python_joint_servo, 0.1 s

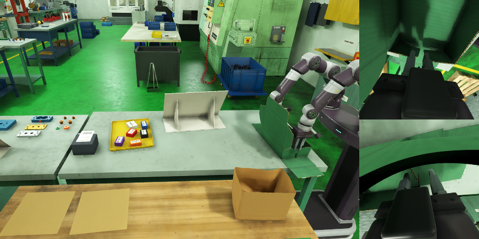R joints -8 31 25 93 0 38 3, 434 -136 901, -11 -1 -99, 9 -100 0, 50. L joints -11 20 24 109 -1 24 -72, 414 122 931, 6 0 -100, -99 -10 -6, 23. Torso joints 716. Base. Camera 1157 1140 1695, -7 -87 -49, -100 7 2
right.servo_j([-0.138, 0.535, 0.433, 1.628, 0.009, 0.655, 0.044])
right.gripper.move(0.050)
left.servo_j([-0.191, 0.347, 0.421, 1.895, -0.018, 0.416, -1.265])
left.gripper.move(0.023)
torso.move(0.716)
base.move(0.000, 0.000, 0.000)

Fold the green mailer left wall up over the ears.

right.servo_j([-0.146, 0.578, 0.467, 1.621, 0.004, 0.574, 0.056])
right.gripper.move(0.026)
left.servo_j([-0.190, 0.353, 0.423, 1.892, -0.015, 0.415, -1.268])
